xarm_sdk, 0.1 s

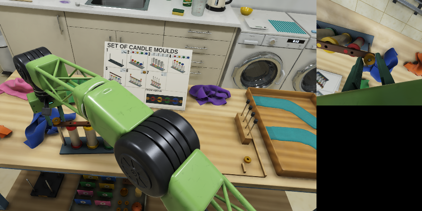R 1093 341 150, 0 0 -100, -4 100 0, 34. Base. Camera 465 339 760, 60 -42 -68, -52 -85 8
arm.set_servo_cartesian([1092.8, 340.8, 150.2, 180.0, -0.2, -177.5])
arm.set_gripper_position(274)
base.move(0.0, 0.0, 0.0)

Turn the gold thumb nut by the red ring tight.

arm.set_servo_cartesian([1092.7, 341.4, 150.4, 180.0, -0.2, -177.6])
arm.set_gripper_position(177)
base.move(0.0, -0.1, 0.0)
